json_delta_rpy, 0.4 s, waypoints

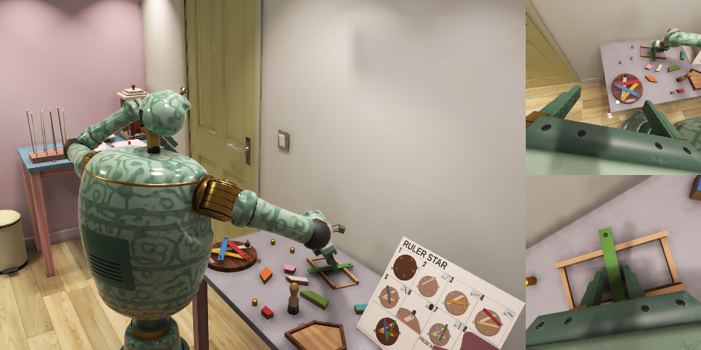R 571 -391 34, 30 -29 -91, -68 -73 0, 35. L 403 207 435, 48 -46 -75, -73 -68 -6, 110. Base. Camera -950 -943 970, 82 46 -34, 50 -87 2

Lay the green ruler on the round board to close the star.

{"right": {"position": {"x": 0.3, "y": 0.0, "z": -5.5}, "rotation": {"roll": -0.1, "pitch": -0.2, "yaw": 0.0}}, "left": {"position": {"x": -0.1, "y": 0.2, "z": 0.0}}}
